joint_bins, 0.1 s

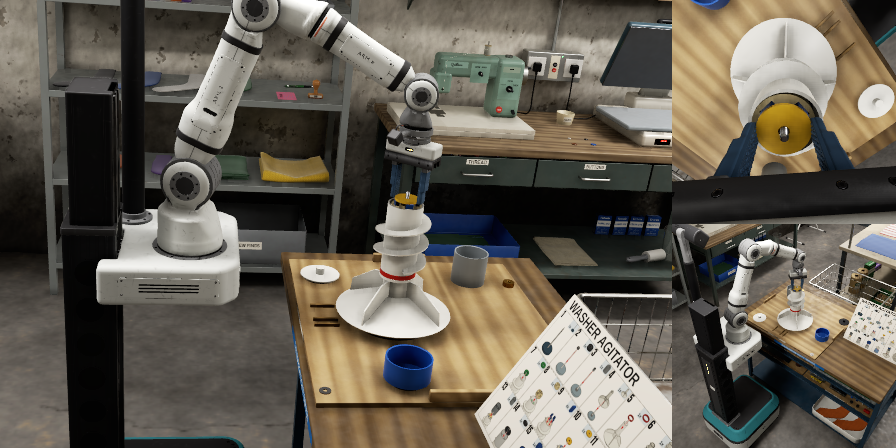R joints 13 13 105 0 62 -65, 519 -103 318, -1 0 -100, -79 61 1, 51. Torso joints 513. Base. Camera 88 -1752 917, 16 91 -37, 99 -13 9

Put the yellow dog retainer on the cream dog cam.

128 128 128 128 128 128 143 128 128 128 128
